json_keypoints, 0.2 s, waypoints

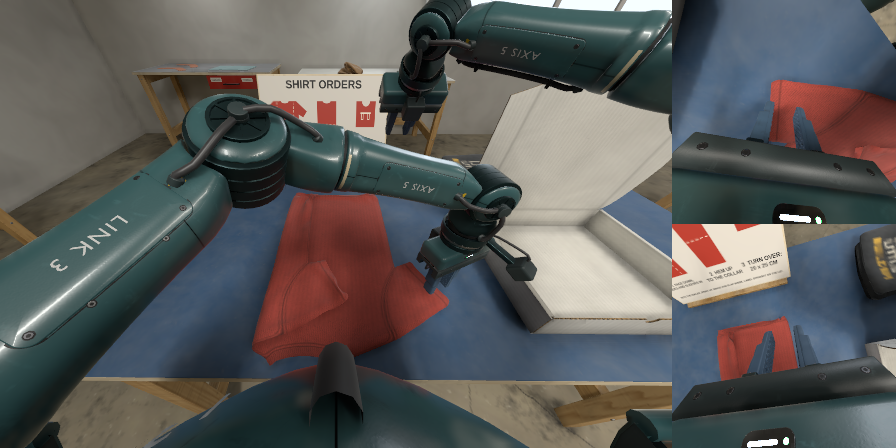R 631 -138 249, 56 0 -83, 0 -100 0, 28. L 360 -198 47, -1 0 -100, -40 92 0, 28. Base. Head 0 42. Camera 113 0 425, 74 0 -67, 0 -100 0
{"right": {"points": [563.9, -137.9, 348.2, 631.1, -113.8, 248.8, 631.0, -161.7, 248.6]}, "left": {"points": [361.4, -197.8, 167.2, 350.5, -176.0, 47.3, 369.8, -220.0, 47.2]}, "base": [0.0, 0.0, 0.000], "head": [0.001, 0.733]}

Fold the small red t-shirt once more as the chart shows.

{"right": {"points": [563.9, -137.9, 348.2, 631.1, -113.7, 248.8, 631.0, -161.6, 248.6]}, "left": {"points": [363.3, -198.7, 157.2, 352.5, -177.4, 37.2, 373.6, -220.5, 37.3]}, "base": [0.0, 0.1, 0.000]}
